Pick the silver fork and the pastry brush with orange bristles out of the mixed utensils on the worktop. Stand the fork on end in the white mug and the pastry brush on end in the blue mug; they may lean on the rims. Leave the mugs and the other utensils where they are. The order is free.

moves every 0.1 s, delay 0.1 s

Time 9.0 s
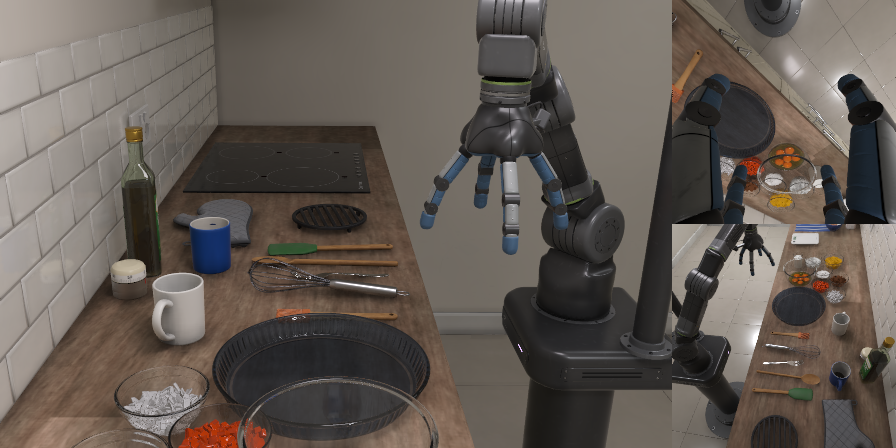C520 R550575466500600500500500400150t500414647i586500647m500586647r414500647e583551542

hold
R497501507500496500500t500506500i494500500m500494500r506500500
R491502518500489500500t500512500i489500500m500489500r511500500
R484505533500479500500t500511500i489500500m500489500r511500500
R478508545500471500500t500509499i490500499m500490499r510500499
R475510553500466500500t500506500i489500500m500489500r511500500
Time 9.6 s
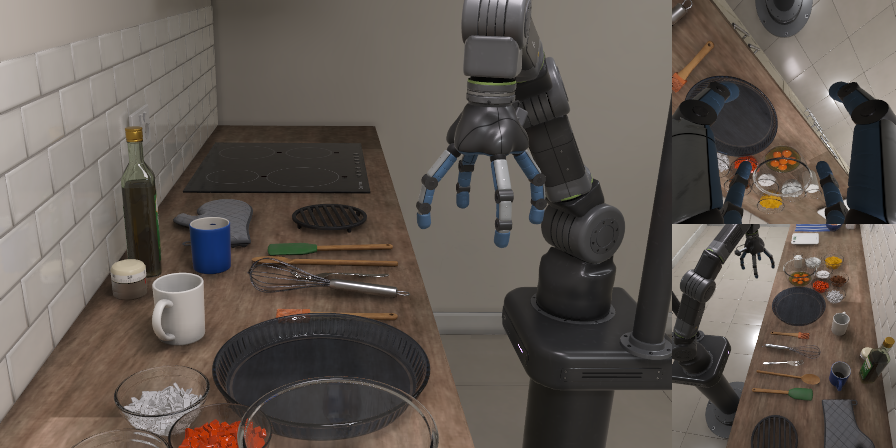C520 R546577474500600500519500402132t500426647i574500647m500574647r426500647e583548549

R474512556500464500500t500505500i489500500m500489500r511500500
R474514556500464500500t500505500i488500500m500488500r512500500
R474515555500464500500t500507500i489500500m500489500r511500500
R474517555500464500500t500508500i489500500m500489500r511500500e513493530
R474518555501464500500t500508500i488500500m500488500r512500500e509495529
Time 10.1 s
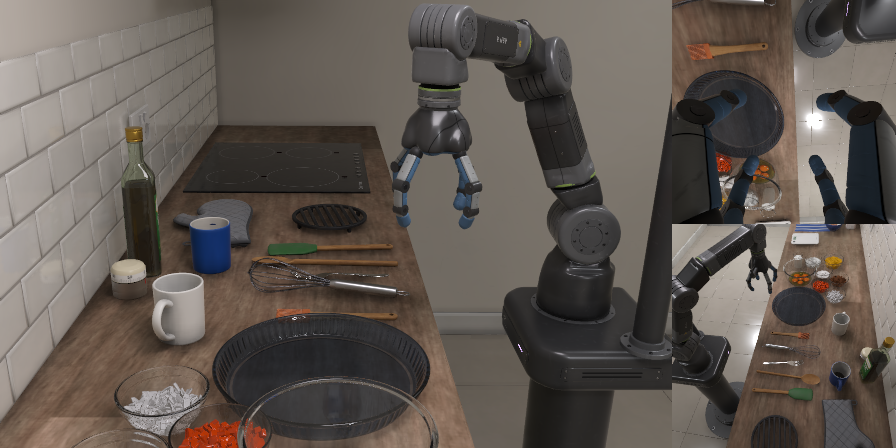C520 R534583500500600499570500428105t500436647i557500647m500557647r443500647e589541569

R474519555501464500500t500508500i488500500m500488500r512500500e506498529
R474521554500464500500t500509500i488500500m500488500r512500500e498503533
R474523554500464500500t500509500i488500500m500488500r512500500e486510543
R474524554500464500500t500511500i488500500m500488500r512500500e475519553
R475524552500464500500t500512500i488500500m500488500r512500500e470527557
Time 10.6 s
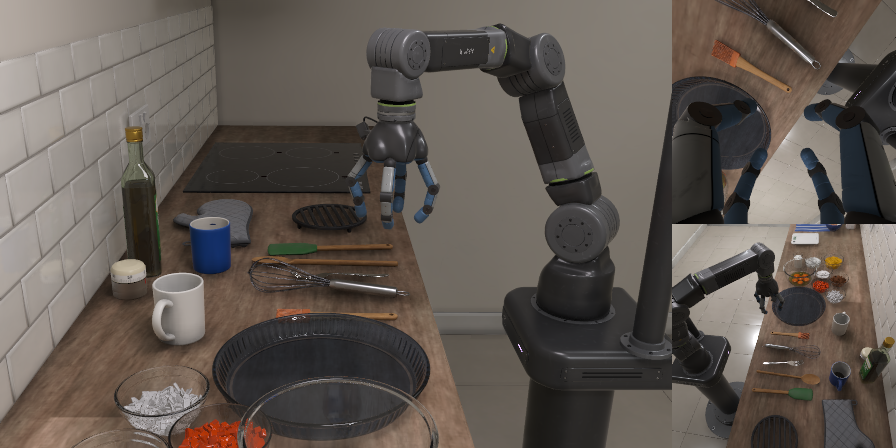C520 R522593526500600500598500480074t500450647i540500647m500540647r460500647e590541584

R475525552500464500500t500512500i494500500m500494500r506500500e475529552
R475527551500464501500t500512500i495500500m500495500r505500500e482527544
R476529550500464501500t500502499i497500499m500497499r503500499
R477532549500464500500t500508497i485500495m500485495r515500495
R477535548501465500500t500503500i499500500m500499500r501500500
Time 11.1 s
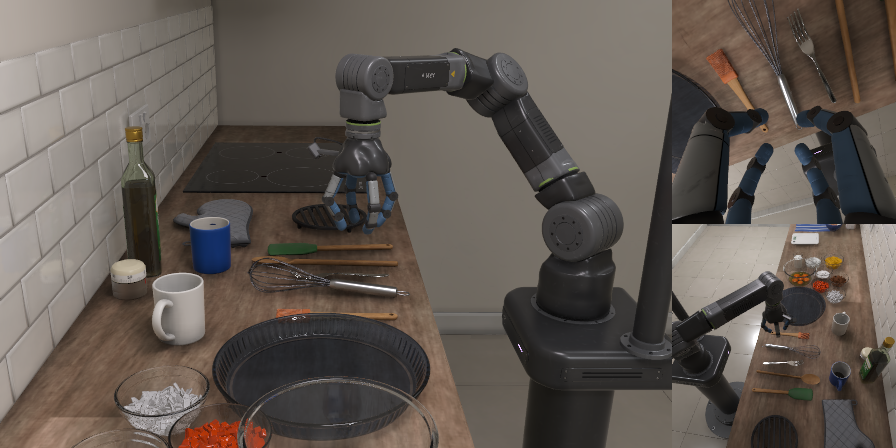C520 R510606550500600499593500538049t500464646i530500646m500530646r470500646e579553608

R478538545501467500500
R480541541500470500500t500502501
R485541533500477500500t500506498i492500497m500492497r508500497e497520520
R490537522500485500500t500502500i502500500m500502500r498500500e498513513
R495526511501492501500
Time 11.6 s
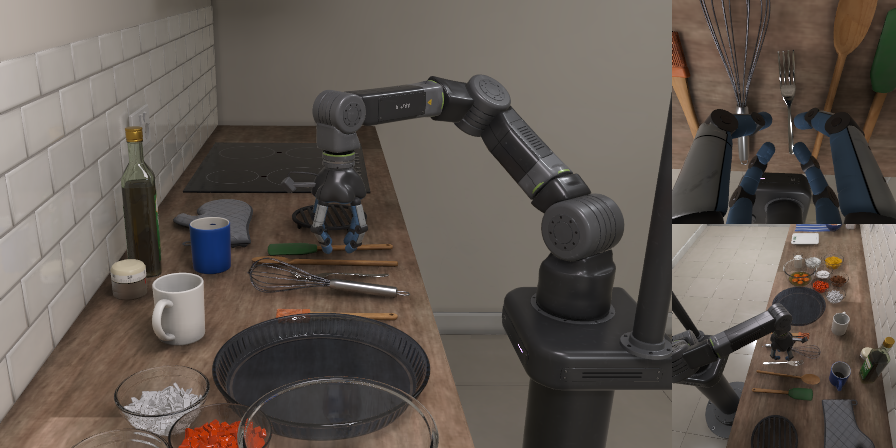C520 R501624569500600500565500576037t500471645i525500645m500525645r475500645e575566622

hold
hold
R500500500500500500500
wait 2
R501508498
R502516497
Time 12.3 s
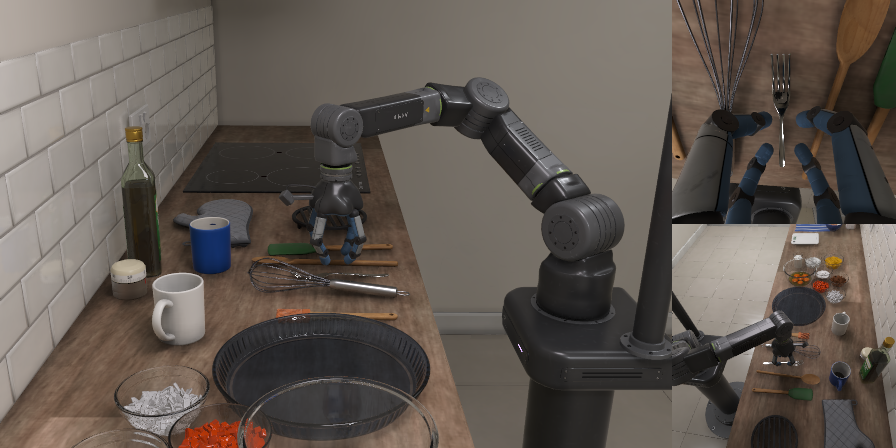C520 R500629571500600500561500579044t500470646i530500646m500530646r470500646e575568623

R502521497
R502519498
R501517499
R500513500
R500508500
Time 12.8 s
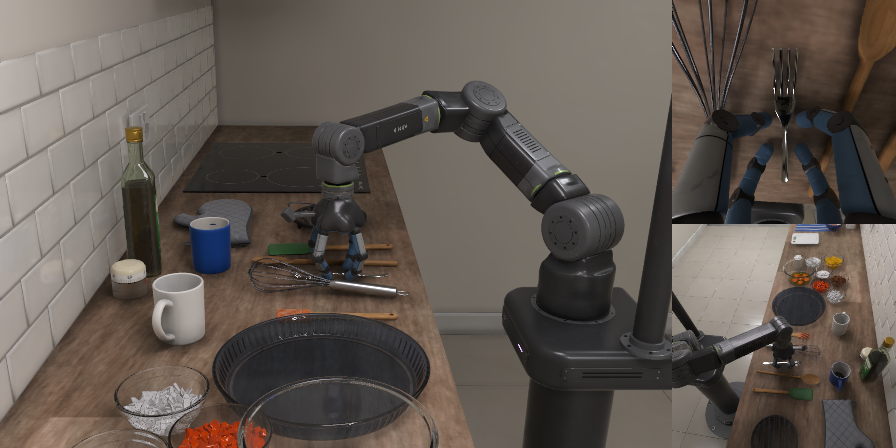C520 R501638570500600500561500579044t500470646i530500646m500530646r470500646e574570624

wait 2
R500502500
R500501500t500502500i498500500m500498500r502500500
Rt500508500i492500500m500492500r507500500
Rt500511500i489500500m500489500r511500500
Rt500511500i488500500m500489500r511500500
Rt500511500i488500500m500488500r512500500
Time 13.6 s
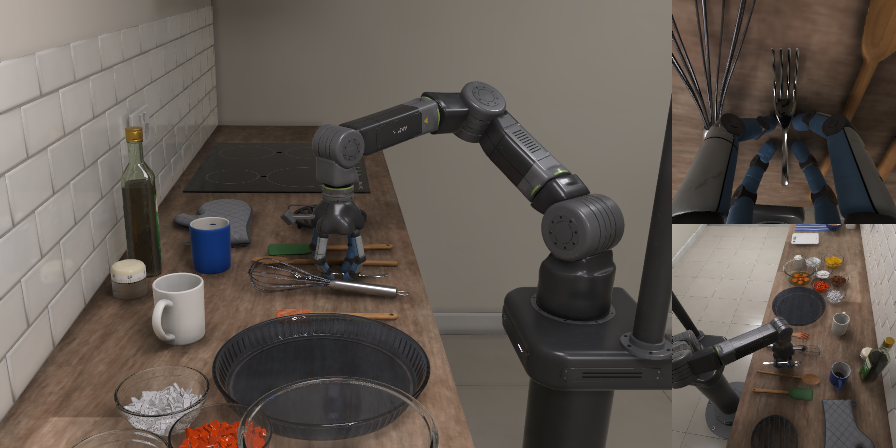C520 R501639570500600500561500579027t500479646i523500647m500523647r477500646e574570624

Rt500502499i497500499m500497499r503500499
Rt500505498i492500497m500492497r508500497
Rt500506497i491500496m500492496r508500496
Ri493499498m500493498r506500498
R500495500t500503499i497499499m499497499r503501499
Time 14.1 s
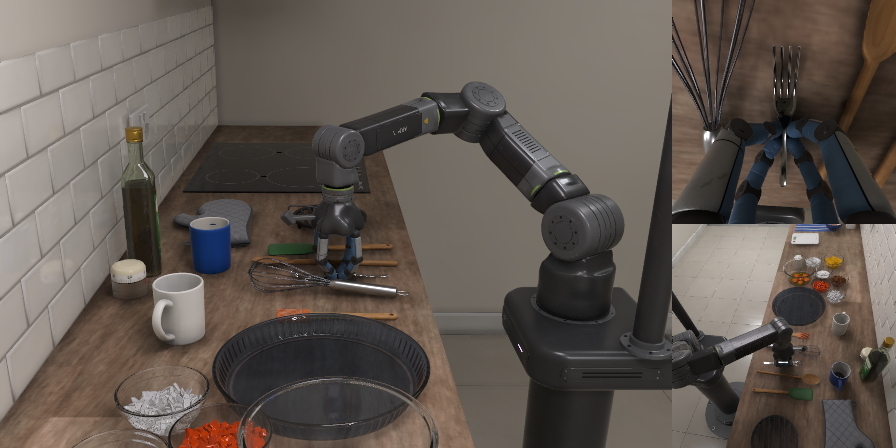C520 R501639570500600500561500579010t500487645i513501645m501513645r487499645e574570624

R500488500499500501500t500502500
R500478499499500505500i497499499m499497499
R499470498499501510500
R497463496499500515500i496498498
R494461494498500517500m499496498e525487506
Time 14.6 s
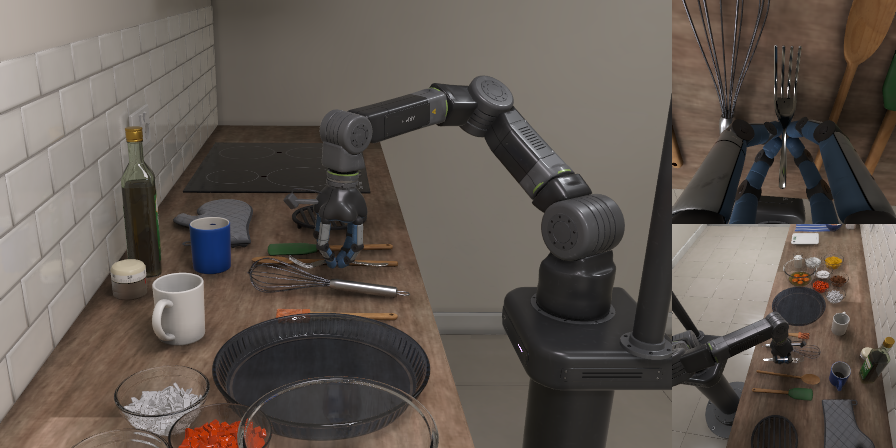C520 R500630569491600499562506579010t500487646i513501646m501513646r487499645e578567625

R493467493498500516500t500503498r503502499
R494475493498500513500i495499498m498495498r504502498
R496486496499500508500t500504498r505502498
R498494498m498495497
Ri495498497
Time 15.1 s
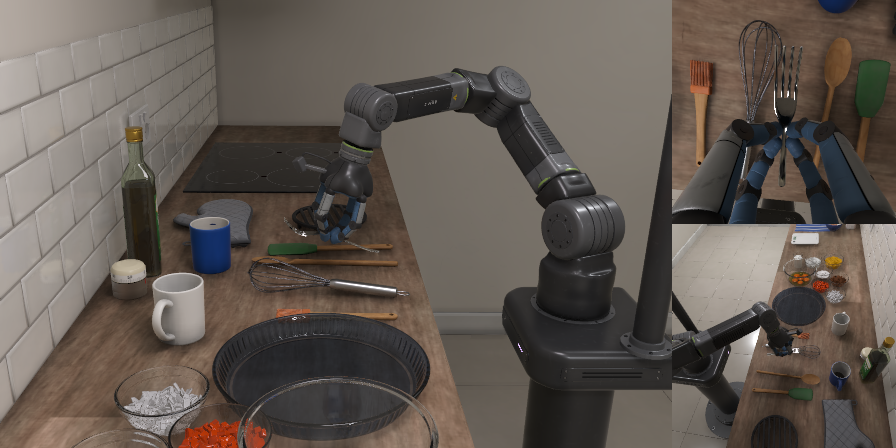C520 R497618567471596497559520578009t500488645i513502645m501513645r487499645e586562626

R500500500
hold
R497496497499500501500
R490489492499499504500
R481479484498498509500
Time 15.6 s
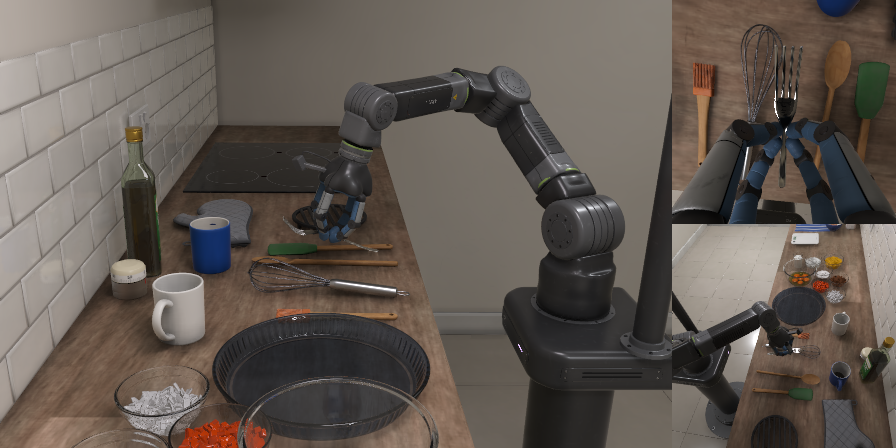C520 R496617566470595496558522578009t500488646i512502645m501513645r487499645e586562626

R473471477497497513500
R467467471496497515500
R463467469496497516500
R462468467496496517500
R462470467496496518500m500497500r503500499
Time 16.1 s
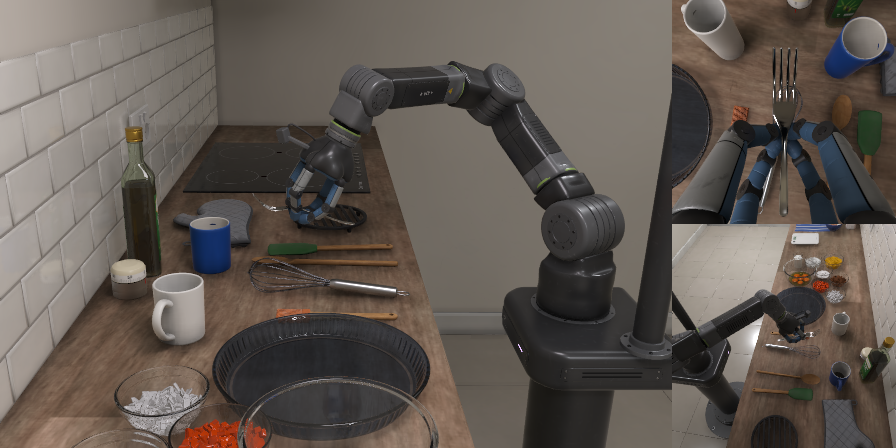C520 R482603554451586490548537579004t500490645i510500643m499510643r490500644e582560621

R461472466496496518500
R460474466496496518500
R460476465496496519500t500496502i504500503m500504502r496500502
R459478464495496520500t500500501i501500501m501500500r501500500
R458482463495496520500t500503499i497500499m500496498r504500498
